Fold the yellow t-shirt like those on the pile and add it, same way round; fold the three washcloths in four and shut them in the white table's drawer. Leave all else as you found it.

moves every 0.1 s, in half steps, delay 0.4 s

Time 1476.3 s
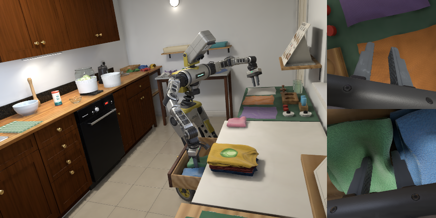C518 R519697566506600507463509407031e492609622 L666636737502590457437534570023e635596826

R499490499
R500482497
R499472499
R499462499
R499452499e486474497
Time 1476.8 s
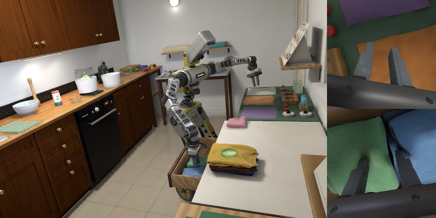C518 R519696564504600500463502407042e490607622 L666636737502590457437534570023e635596826

R500444500503500500500e487466501
R501434501504500499500
R503428509504500499500
R505426517504500499500
R511430529504500499500
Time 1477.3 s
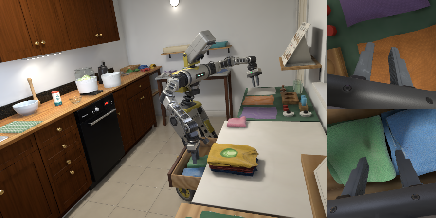C518 R519687563504600500463502407042e487603622 L666636737502590457437534570023e635596826

R513442534504500499500
R509468524
R504490507503500500500
hold
hold
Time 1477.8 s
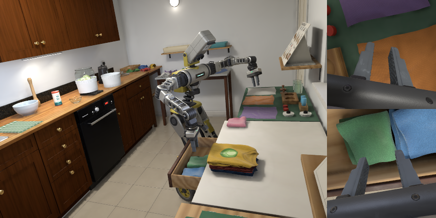C518 R520668567505600504463505407042e479595624 L666636737502590457437534570023e635595826

R510496513
R519490523
R523486527501500499500
R525486529
R529486533
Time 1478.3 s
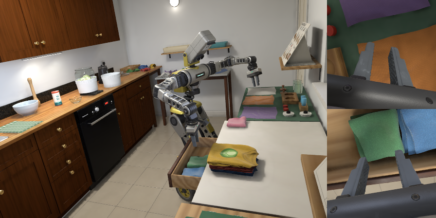C518 R521664570506600505463507407042e478593625 L666636737502590457437534570023e635595826

R533484538
R539484543501500499500e499490501
R544482546e504488499
R548482551504498499500e509492497
R554484554504498499510e513492496
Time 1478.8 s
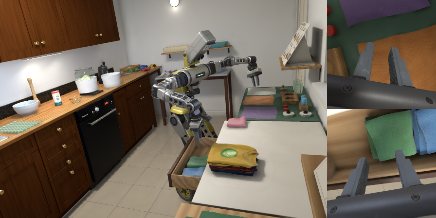C518 R528660577506600506463508407042e475592626 L666636737502590457437534570023e635595826

R562488557e523490492
R568490560503500500500e530488491
R573492560504500499500
R578492559504500499500
R581492559504500499500
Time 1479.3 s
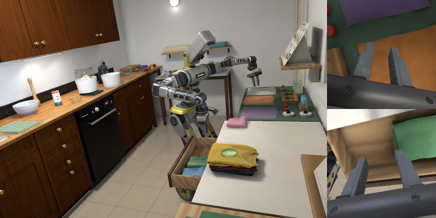C518 R540656590507599508464510407052e477590625 L666636737502590457437534570023e635596826

R582492557504500499509
R579496557504500499500e564490492
R576498557503500497500e562486496
R568498554503500497500
R562500551
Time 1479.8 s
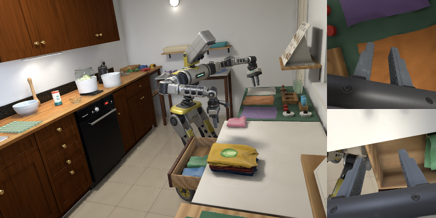C518 R561653606508599511464513408052e488588622 L666636737502590457437534570023e635596826

R554506548
R548512545502500496500
R541516541
R534518536e537502504
R530518532e532498505
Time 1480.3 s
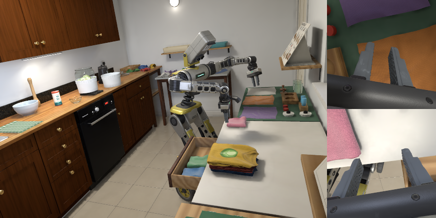C518 R581653621509599513464516408061e505585620 L666636737502590457437534570023e635596826

R528520529501500499500
R525518526
R522514523
R511508514
hold
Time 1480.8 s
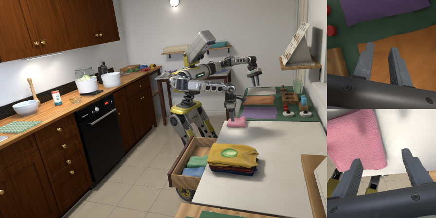C518 R592657632510598514464517408061e516586621 L666636737502590457437534570023e635595826

R500500500
hold
hold
hold
hold
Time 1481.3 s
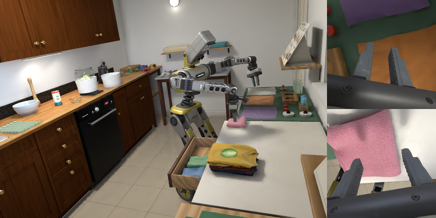C518 R596660636511598514464517408061e520588622 L666636737502590457437534570023e635596826

R500510500
R499520499499502499500
R499532499
R499536499
R499532499
R500524500
hold
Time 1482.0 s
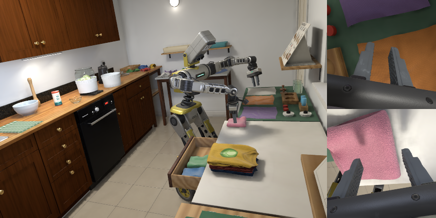C518 R596663636512598514464517408061e521589622 L666636737502590457437534570023e635596826

R500504500
hold
hold
hold
R500504500
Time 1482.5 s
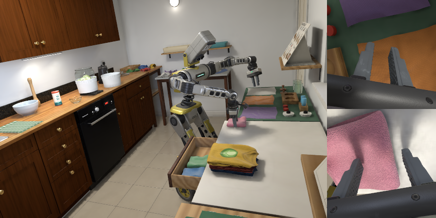C518 R596669636512598514464517408061e521592622 L666636737502590457437534570023e635596826

R500506500
R500508500
R500510500
R500512500
R500512500
R500510500
R500510500
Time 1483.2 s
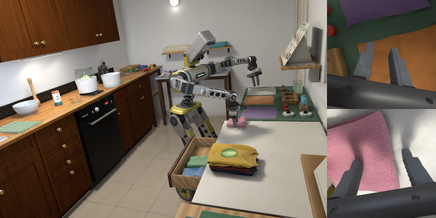C518 R596671636512598514464517408061e521593622 L666636737502590457437534570023e635596826

R500510500
R499508499501500501500
R500500500500500500500
hold
hold
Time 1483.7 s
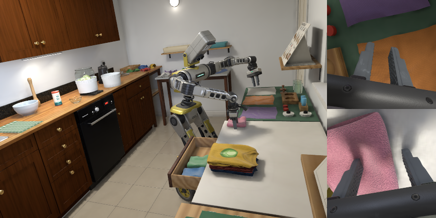C518 R596673636512598514464517408061e522594622 L666636737502590457437534570023e635596826

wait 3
R499502501501500501495
R500502503
R501504504503500500494
R501502507504500499500
R503502509506500500495
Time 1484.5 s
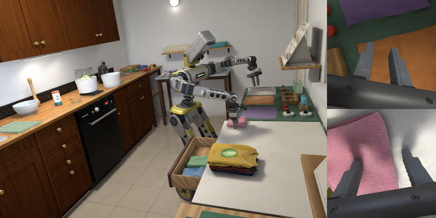C518 R596673636512598514464518408061e522594622 L666636737502590457437534570023e635596826

R503502509507500499500
R503504509506500497494
R501504507506502497500
R503502506507500499494
R504502507507500499500
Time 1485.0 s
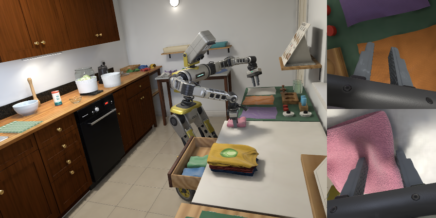C518 R596673637512598518464521409044e522595622 L666636737502590457437534570023e635596826

R504502507506500497493
R503502509506500497500
R501504507504500499494
R501502507
R501502507501500499492
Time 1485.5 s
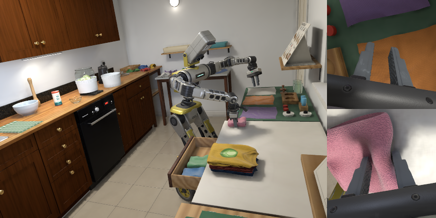C518 R597673639514596523464527411033e521597622 L666636737502590457437534570023e635596826

R503502509
R503502506500500500491
R503502506501500501491
R503504503500500500492
R501504501500500500492
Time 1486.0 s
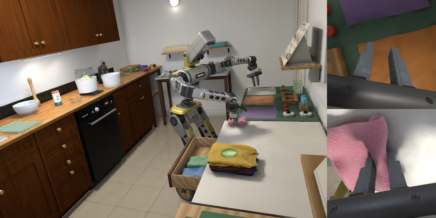C518 R598672641516595526464530412019e520598621 L666636737502590457437534570023e635596826

R500504500499500501493
R500506500499502501493
R500506500500502500493
hold
R500506497499500501500
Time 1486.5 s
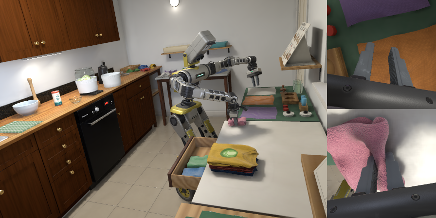C518 R598672642516595527465532412014e521598622 L666636738502590457437534570023e635596826

hold
hold
R500500500
R501494501
R501488501
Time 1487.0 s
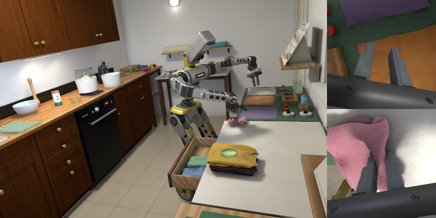C518 R598672642516595527465532412014e521598622 L666636738502590457437534570023e635596826

R501480504497500500500
R501476504496500501500
R501476504
R503480503
R503486503
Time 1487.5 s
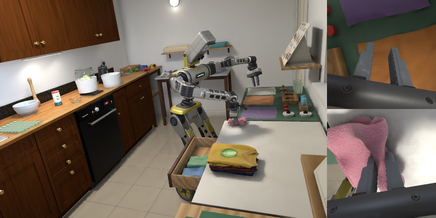C518 R598670642516595527465531412013e521597622 L666636737502590457437534570023e635596826

R501492501
hold
hold
R500500500499502501500
hold
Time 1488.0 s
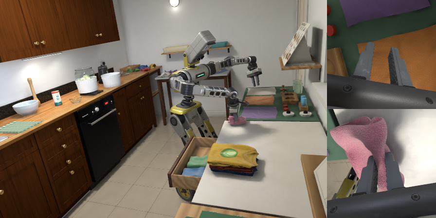C518 R599665643516596525465529411013e521594622 L666636737502590457437534570023e635596826

hold
R500490506499500501500
R503478511497498503500
R505466514
R505458514496500504500
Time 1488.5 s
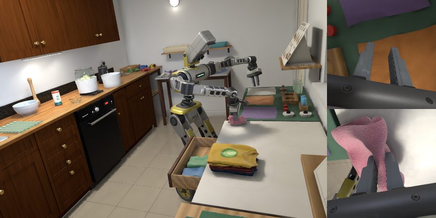C518 R599664643515596525464529411013e521594622 L666636737502590457437534570023e635596826

R503448511493500504500e508462506
R498440507493498504500e503458506
R496434501494500503500e496464504
R490436498494500503500e493466504
R484450498494500503500e489470503
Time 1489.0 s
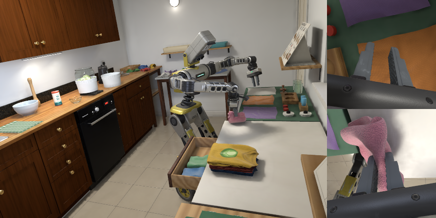C518 R600656647513597522464525410013e523590622 L666636737502590457437534570023e635596826

R479462498496500504500
R476474498497500503500
R476484498
R483492500
hold
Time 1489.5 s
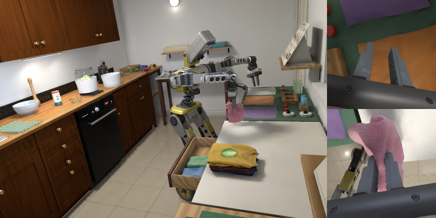C518 R597641647510598516464519408012e522580623 L666636737502590457437534570023e635596826

hold
hold
hold
hold
hold
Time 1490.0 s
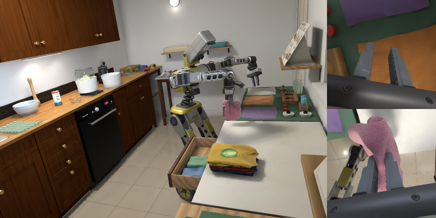C518 R593637647509598515464518408012e517578623 L666636737502590457437534570023e635595826

hold
hold
hold
hold
hold
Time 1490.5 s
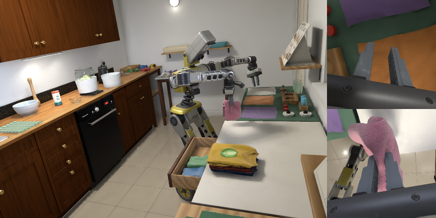C518 R593637647509598515464518408012e517578623 L666636737502590457437534570023e635595826

hold
hold
hold
hold
hold
